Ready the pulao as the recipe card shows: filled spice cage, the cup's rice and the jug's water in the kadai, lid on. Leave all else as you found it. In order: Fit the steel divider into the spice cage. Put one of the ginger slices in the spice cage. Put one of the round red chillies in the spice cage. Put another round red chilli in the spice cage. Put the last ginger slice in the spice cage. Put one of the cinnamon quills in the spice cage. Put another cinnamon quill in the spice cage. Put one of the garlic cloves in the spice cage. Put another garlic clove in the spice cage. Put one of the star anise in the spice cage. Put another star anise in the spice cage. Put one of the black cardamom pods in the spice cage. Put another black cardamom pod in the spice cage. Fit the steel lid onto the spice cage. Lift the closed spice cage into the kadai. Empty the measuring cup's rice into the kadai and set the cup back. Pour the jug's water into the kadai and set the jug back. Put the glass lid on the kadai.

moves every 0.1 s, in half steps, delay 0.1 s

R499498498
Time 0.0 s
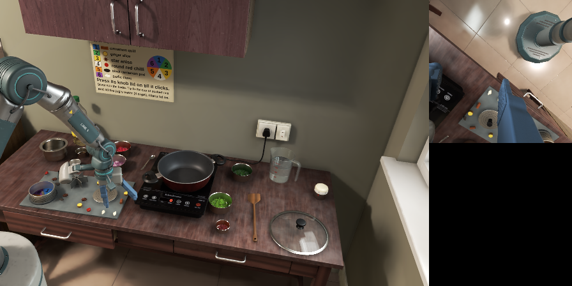C533 R410747511500600500403500475090e377604469

E496509
E485531
E470564
E454599
E441628
E433645
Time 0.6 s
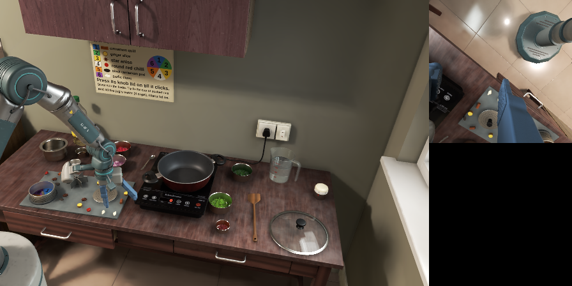C533 R410748511500600500403500475090e377604469

E431649
E435639
E446616
E462582
hold
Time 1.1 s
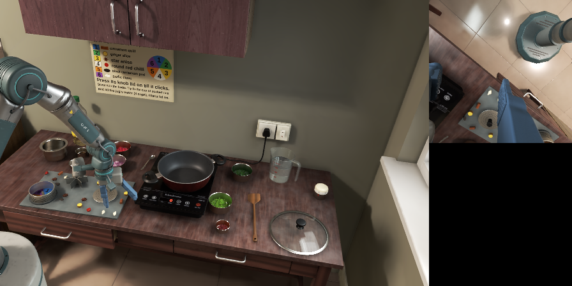C533 R410748511500600500403500475090e377604469

hold
hold
hold
hold
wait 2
R484492514500504500490
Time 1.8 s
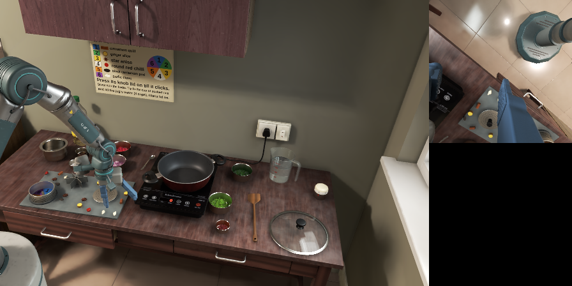C533 R410748511500600500403500475090e377604469

R466486535500508500500
R446480563500514498500
R431476581500518498500
R423474588502520500500
R423474590502520500500
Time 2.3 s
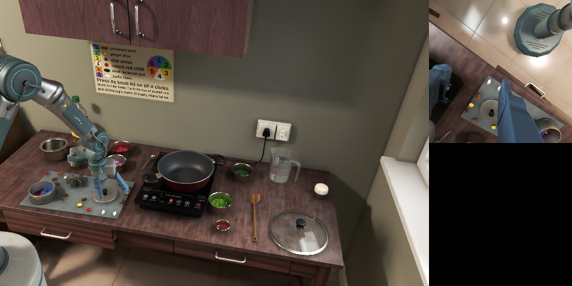C533 R400744522501600500401501484080e370604473

R422474590502520502500
R422474590502520502500
R422474589502520500500
R422474588502520500500
R422474588502518500500
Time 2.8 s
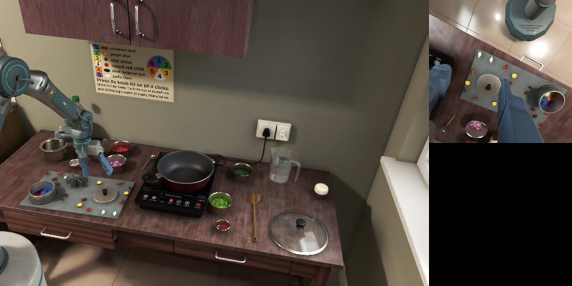C533 R381738546501600500400501502080e359607482

R427474586502518502500
R438478570500516502500
R454484549500512502500
R477490523502506500500
R491494507
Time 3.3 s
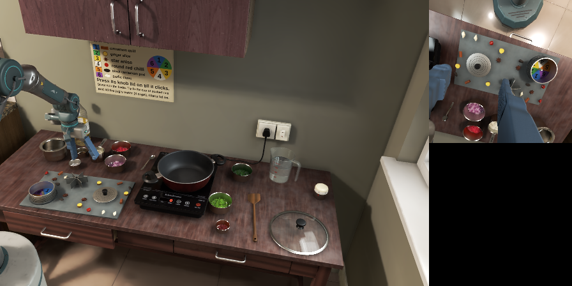C533 R363733566500600499402500518080e351612491

hold
hold
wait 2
R499496496
R499494494
hold
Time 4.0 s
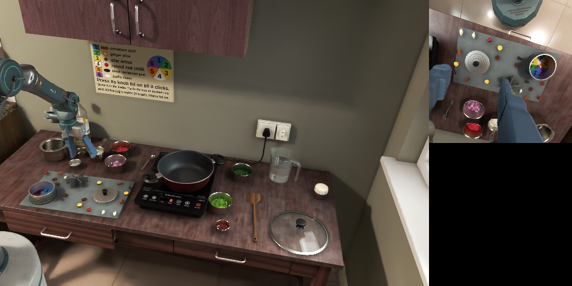C533 R363733566500600500402500518080e350612490

hold
hold
E501500
E515497
E542493
E576487
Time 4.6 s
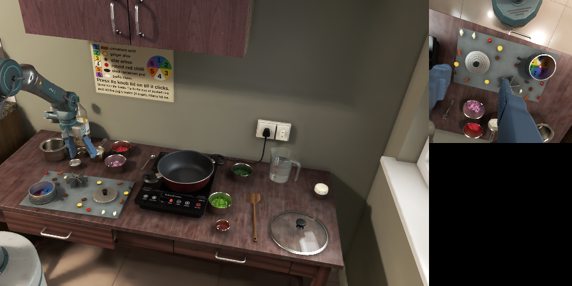C533 R363733566500600500402500518080e350612490

E609481
E635476
E649474
E651474
E640476
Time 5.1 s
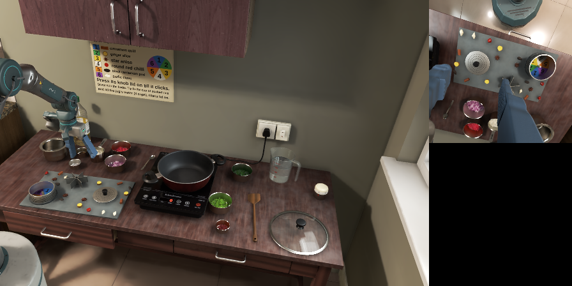C533 R363733566500600500402500518080e350612490

E617480
E584485
hold
hold
hold
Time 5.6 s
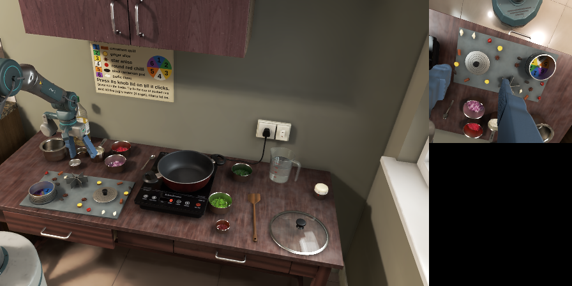C533 R363733566500600500402500518080e350612490

hold
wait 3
R500500498
R500508498e501516504
R500522498e501530504
R497536496e501544504
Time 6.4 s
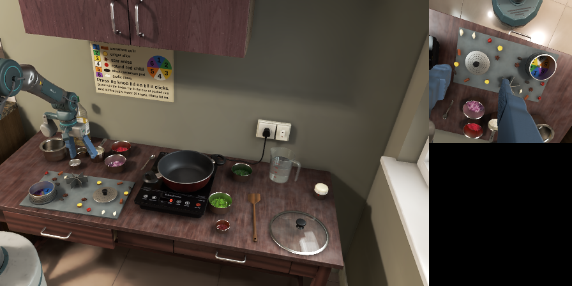C533 R363734566500600500402500518080e351614490

R497548496e501550506
R497554496e501554508
R500548498e501552506
R500544498e501550504
R500540498e501548504
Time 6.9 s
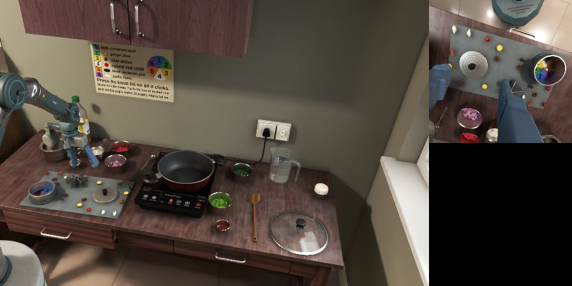C533 R363746566500600500402500518080e351624491

R497542496e501548504
R498542498e501548504
R498540498e501548504
R500540498e501548504
R500538498e500546502
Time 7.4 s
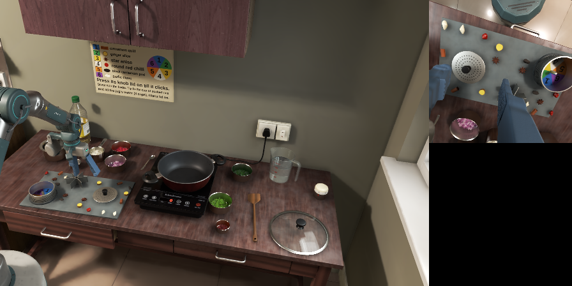C533 R363758566500600500402500518080e351636491

R499530496e500542500
R498514498e500528498
hold
hold
hold
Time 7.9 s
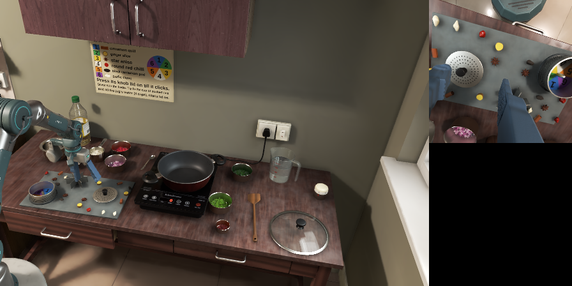C533 R363764566500600500402500518080e350643490

hold
R498500500500500500492
R488502512500502500500
R475506529500504500500
R454514557500508500500
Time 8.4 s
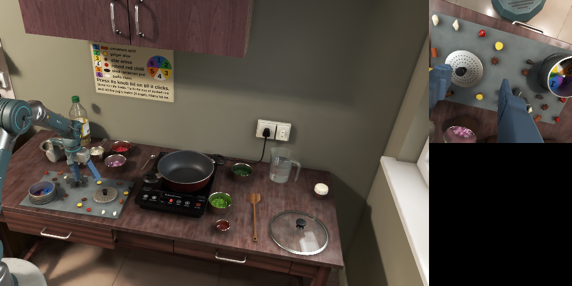C533 R362764567500600500402500518073e350644491

R439520577500510500500
R431522588500512500500
R433520585502512502500
R447516567502510501500
R465510545
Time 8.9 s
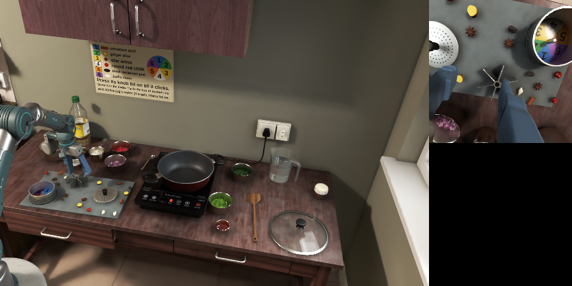C533 R348769586500600499404500527072e344658504

R481502522
hold
hold
R499498498
R499498498500502500500
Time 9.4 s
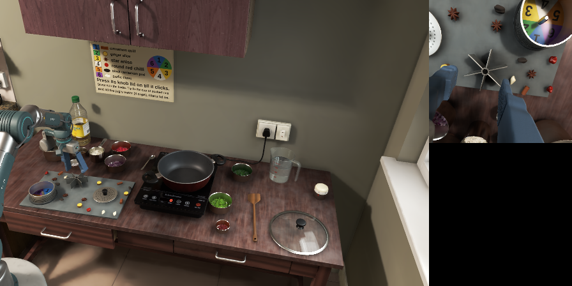C533 R343771592500600500404500529072e341663508

hold
R498504494
R498516486
R497526482
R498528486
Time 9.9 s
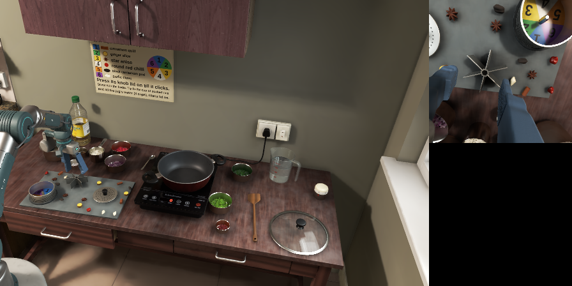C533 R343773592500600500405500530072e341663508

R498528492
R499528496
R501524496
R503512495
R507502496
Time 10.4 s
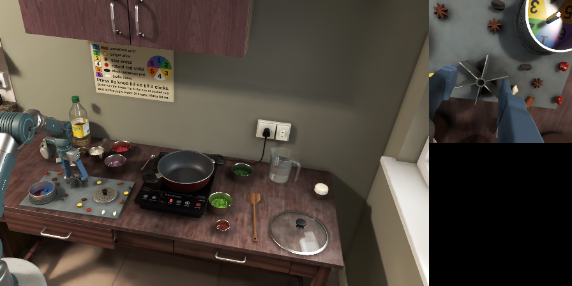C533 R343781590500600499405500530072e341666509

R509498495
R507498496
hold
hold
R499496498500500500471
hold
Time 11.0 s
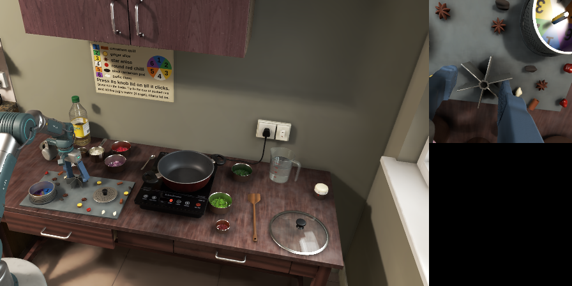C533 R345781589500600500405500530072e342666509

hold
hold
hold
hold
hold
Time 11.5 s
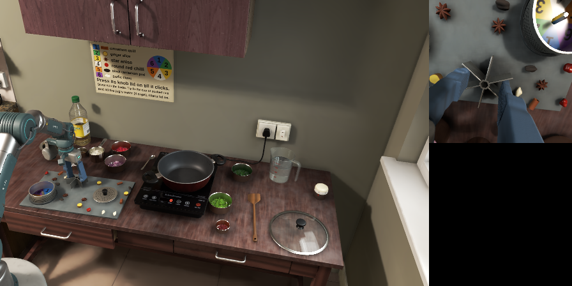C533 R345781589499600500405500530055e342666509

hold
R499472496
R497446497
R489422491502504499500
R476424478500510500500
R445448455499520498500
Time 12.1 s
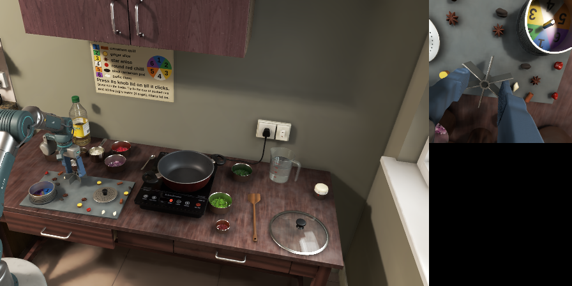C533 R344773589499600500405499531055e342661506

R415478432499528498500
R396496416500534500500
R397498415500536500500
R416506429500530500500
R440516450498522501500
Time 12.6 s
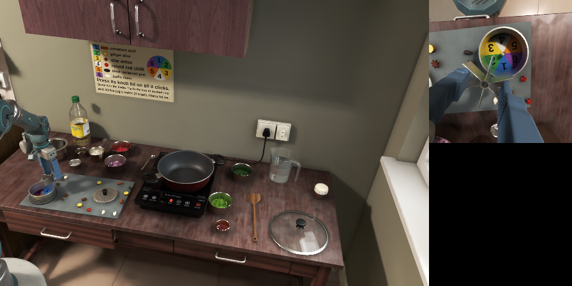C533 R322766571501600501417500556055e330646493

R469514473
R490504490498504501500
hold
hold
hold
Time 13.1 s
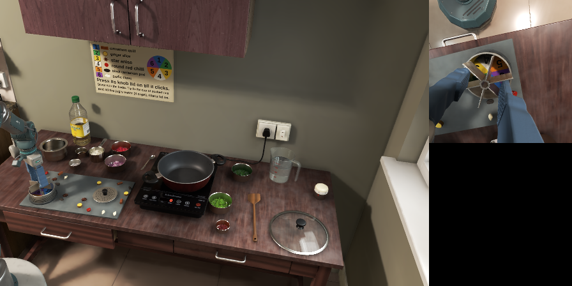C533 R316769566500600500421500562055e328645492

hold
R500498497
R500502497
R500504497
R502508499
R502508499
R500510497
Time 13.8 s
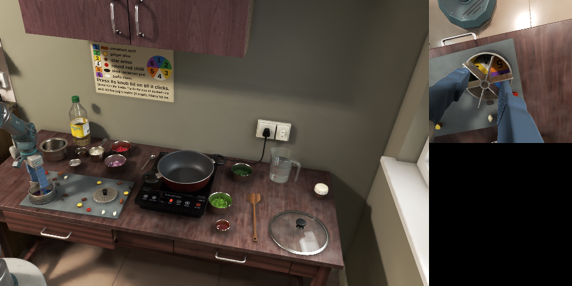C533 R316771566500600500421500562055e328646493

R499510498
R499510498
R499508498
R500508497
R500508497
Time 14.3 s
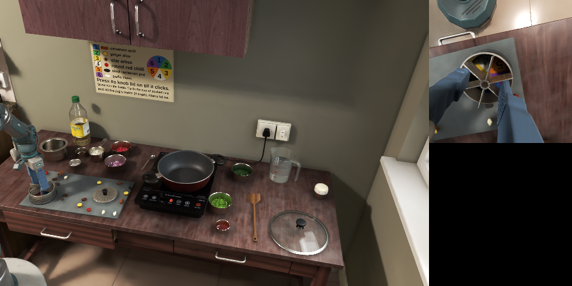C533 R316774566500600500421500562055e328647494

R502510499
R500510500
R499510498
R500508497
R500504497
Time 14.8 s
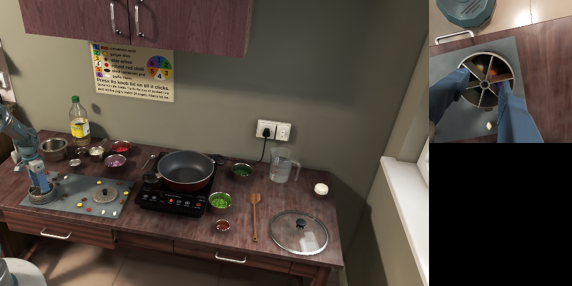C533 R316777566500600500421500562055e327649496

hold
hold
R500498497500500500516
hold
hold
hold
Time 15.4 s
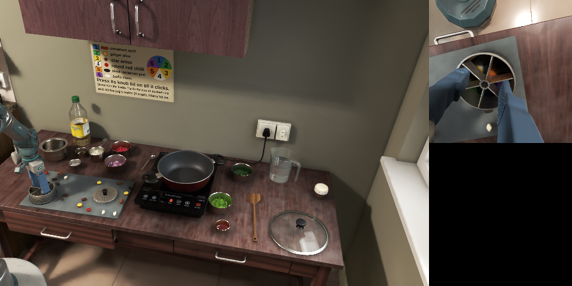C533 R316778566500600500421500562071e327649496

hold
R497496500
hold
R496494501
R497490500
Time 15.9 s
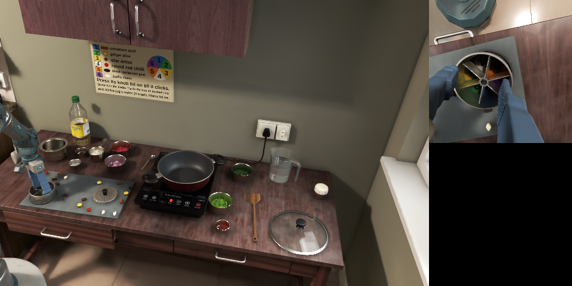C533 R316777566500600499421500562071e327649496

R499476498
R499462498
R500456500
R500462500
R500478497
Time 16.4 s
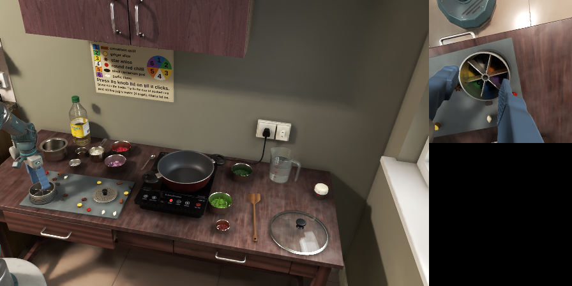C533 R316770567500600500421500562071e327646494

hold
hold
hold
R524498492502500503500
R550498483505498506460
R588498473507498509460
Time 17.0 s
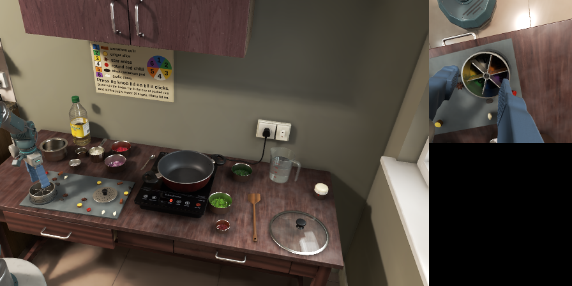C533 R317769566500600500421500562071e329645492

R610500466509496511460
R624500461510498513500
R626502461510498513471
R626514461510496513500
R621530462510496510500
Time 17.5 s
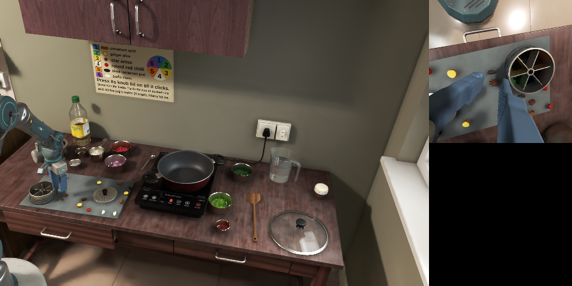C533 R347769557488599509421485559025e349638485

R598546468508498507500
R567550477505498506500
R532534487
hold
R498498497500500497500
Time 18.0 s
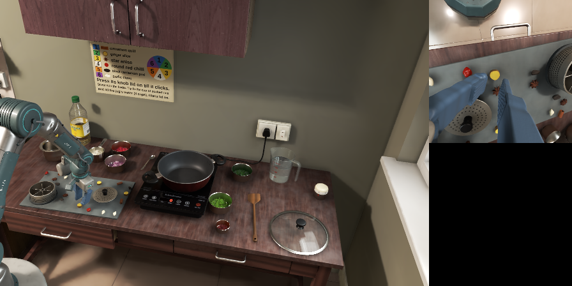C533 R366779552481597513421477557026e360642486

R499496498
R499498498
R496500498
R492504496
R491506494
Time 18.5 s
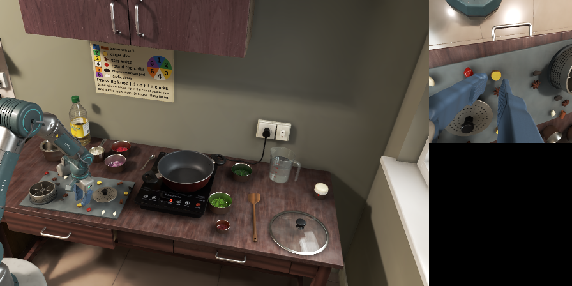C533 R366780551482597513421477557026e360642486

R490506493
R490504493
R491504494
R493506493
R494508495
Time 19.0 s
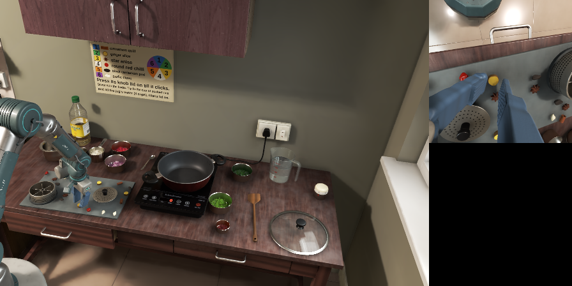C533 R364782550482597513421478557026e359642487

R498506497
R499506498
R499506498
R499506498
R499506498
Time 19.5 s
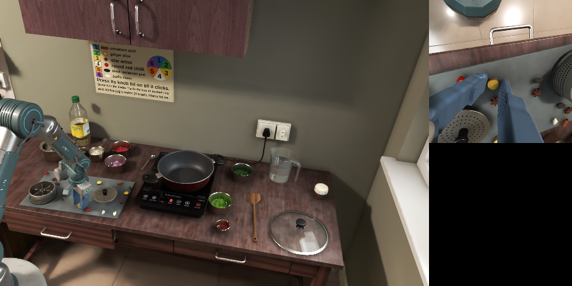C533 R364784550482597513421478557026e359644488

R499506498
R499506498
R499506498
R499498498
hold
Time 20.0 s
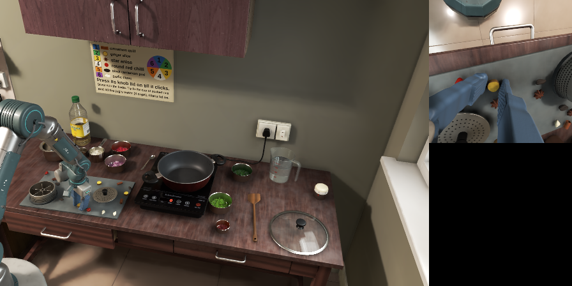C533 R364786550482597513421478557025e360645490

hold
hold
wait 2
R500498497500500500491
R500500497
hold
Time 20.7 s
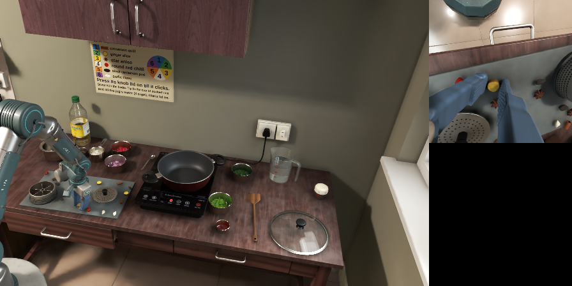C533 R364786550482598513421478557020e360645489

hold
hold
R476474507500500500496
R451450520
R415426536
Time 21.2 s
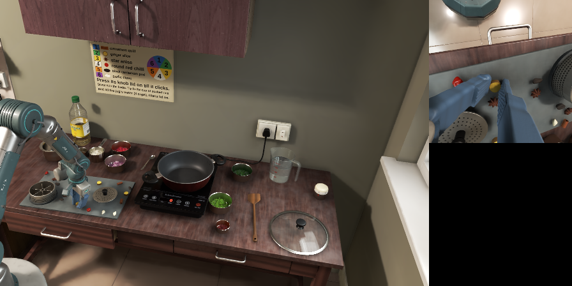C533 R361783551482597513421478557019e359644489

R393422546
R381442553
R383476549501500502500
R404506541
R432518529501500502510
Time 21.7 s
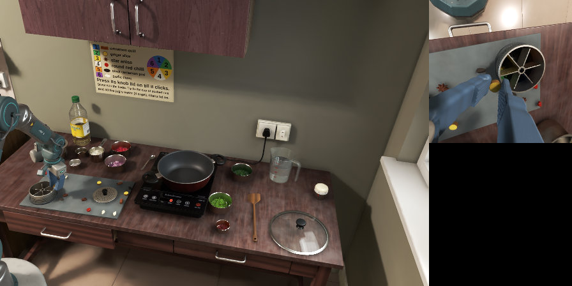C533 R334771563482598513421478557019e344640487

R466514514501500502506
hold
R500498497
R500498497
hold
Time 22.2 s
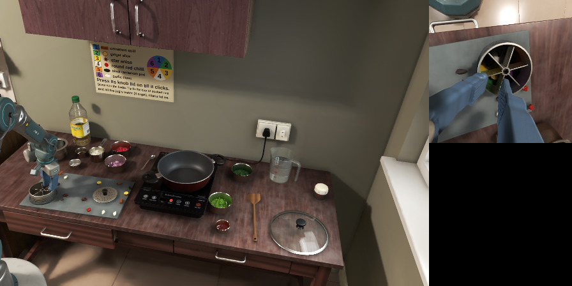C533 R328773566482597513421478557025e339643491

hold
hold
R489482523
R477468551501500502497
R461472587
R451490611502500503500
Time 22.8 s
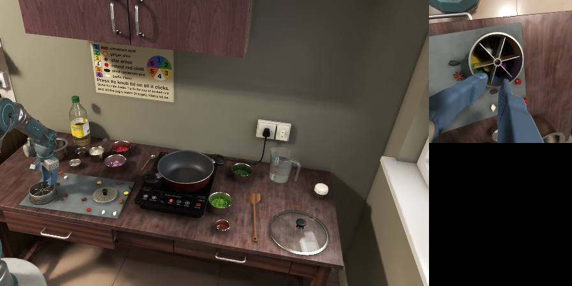C533 R325770573481597513421477557022e338644492

R446512624
R446526621504500502500
R455542598
R466550570
R484536536
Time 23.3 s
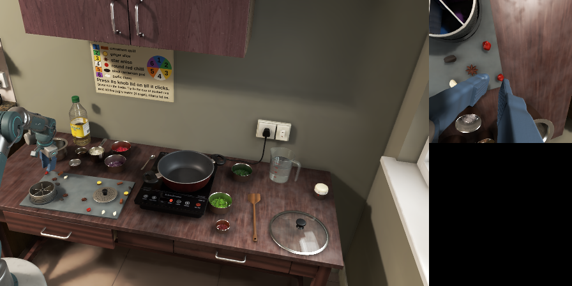C533 R311777603480597514421476556022e332669511

R494512512
hold
hold
R505498497
R507498495
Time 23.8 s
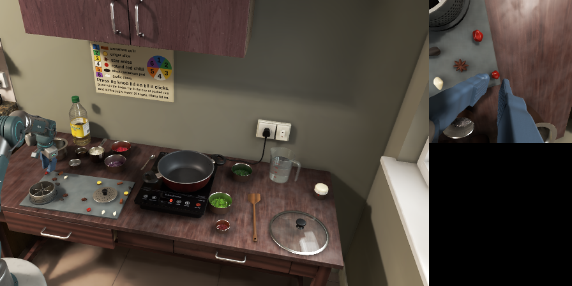C533 R311779605480597515421475556022e331671512

R505496494
hold
R500498497
hold
hold
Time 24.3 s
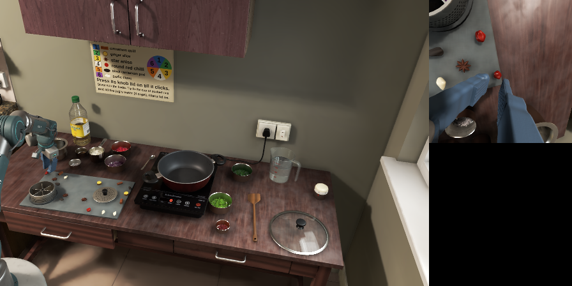C533 R312779604480597515421475556022e332670511

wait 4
R487508492
R478518486
R479526488
R490524493
R498520494
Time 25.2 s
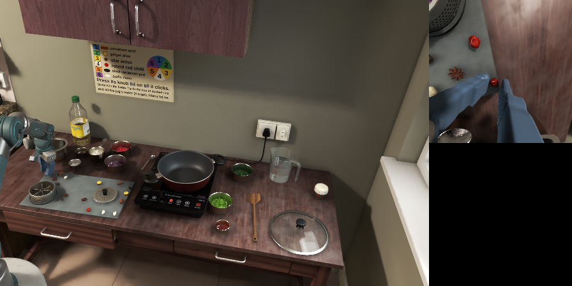C533 R308784603480597515421475556022e330672512

R500510497
R502502499
hold
R500498497501500502493
hold
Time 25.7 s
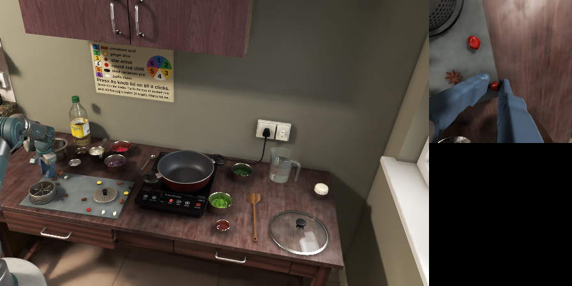C533 R309786603480597515421475556022e330673512

R500498497500500500500
hold
hold
hold
R503476476500496500500
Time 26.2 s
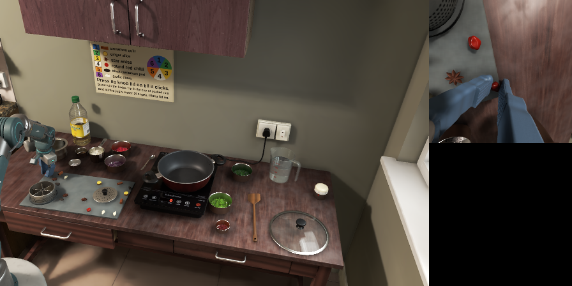C533 R309786602479597515421475556016e330673512

R508452453500492500500
R516424418500488500500
R523420391500484500500
R527442378500482500500
R527472374498480501500
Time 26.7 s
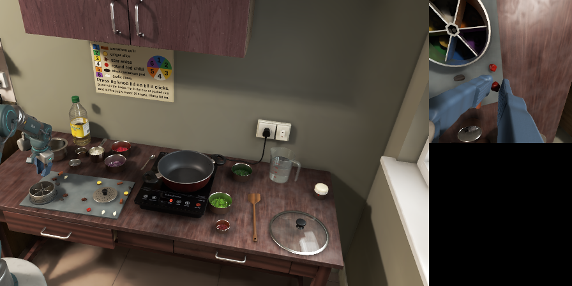C533 R313772585478597514416474548016e332655502

R527494375497480499500
R525500382497480499500
R521510402497484499500
R514518431498490501506
R508516465
